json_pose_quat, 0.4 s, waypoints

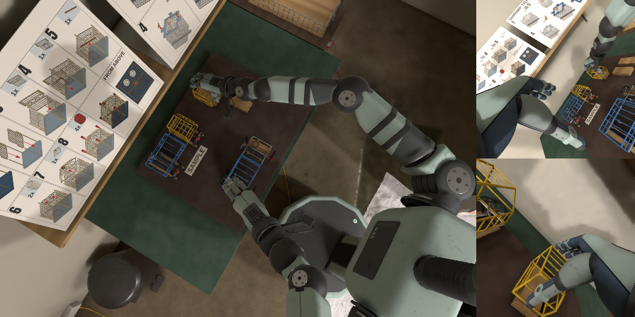R 760 -198 89, 29 9 -95, 96 1 29, 81, tips 13 -11 103, 18 89 104, 4 90 105, -11 90 102. L 464 48 322, 29 -16 -94, -89 32 -33, 81, tips 13 11 103, 18 -89 104, 3 -90 105, -11 -90 102. Base. Camera 453 101 1099, 9 -16 -98, -86 -51 0
{"right": {"position": [0.760, -0.198, 0.089], "rotation": [0.071, 0.691, 0.706, 0.134], "gripper": 0.081, "thumb": [0.013, -0.011, 0.103], "index": [0.018, 0.089, 0.104], "middle": [0.004, 0.090, 0.105], "ring": [-0.011, 0.090, 0.102]}, "left": {"position": [0.464, 0.048, 0.322], "rotation": [0.071, -0.563, 0.809, -0.151], "gripper": 0.081, "thumb": [0.013, 0.011, 0.103], "index": [0.018, -0.089, 0.104], "middle": [0.003, -0.090, 0.105], "ring": [-0.011, -0.090, 0.102]}, "base": [0.000, 0.000, 0.000]}

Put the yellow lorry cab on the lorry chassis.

{"right": {"position": [0.763, -0.197, 0.080], "rotation": [0.071, 0.691, 0.706, 0.135], "thumb": [0.013, -0.010, 0.103], "index": [0.017, 0.089, 0.104]}, "left": {"thumb": [0.013, 0.011, 0.104], "index": [0.017, -0.089, 0.104]}}
